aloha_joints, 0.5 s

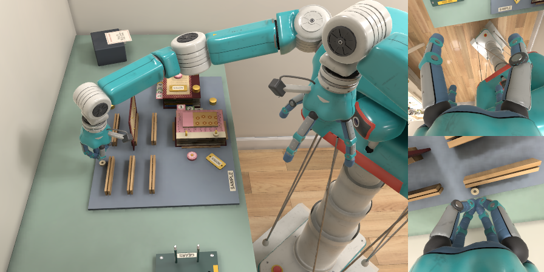R joints 58 52 -43 47 64 -84 8, 583 -516 60, 8 -10 -99, 99 -12 9, 0, tips 0 -7 123, 7 0 124, 0 7 124, -7 0 124. L joints 117 25 -64 83 -64 103 -1, 352 -36 396, 0 0 -100, 0 -100 0, 126, tips 0 73 123, 73 0 123, 0 -73 123, -73 0 123. Torso joints 443. Base. Camera 797 151 883, -45 -48 -75, -76 65 3
[2.049, 0.431, -1.116, 1.442, -1.115, 1.791, -0.021, 1.00, 0.000, 0.073, 0.123, 0.073, 0.000, 0.123, 0.000, -0.073, 0.123, -0.073, 0.000, 0.123, 1.007, 0.906, -0.754, 0.814, 1.122, -1.462, 0.147, 0.00, 0.000, -0.007, 0.123, 0.007, 0.000, 0.124, 0.000, 0.007, 0.124, -0.007, 0.000, 0.124, 0.443, 0.000, 0.000, 0.000]

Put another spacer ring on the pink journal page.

[2.049, 0.428, -1.117, 1.437, -1.116, 1.792, -0.024, 1.00, 0.000, 0.073, 0.123, 0.073, 0.000, 0.123, 0.000, -0.073, 0.123, -0.073, 0.000, 0.123, 0.986, 0.852, -0.759, 0.718, 1.103, -1.387, 0.103, 0.00, 0.000, -0.002, 0.121, 0.000, 0.000, 0.120, 0.000, -0.001, 0.120, 0.000, 0.000, 0.120, 0.443, 0.000, 0.000, 0.000]
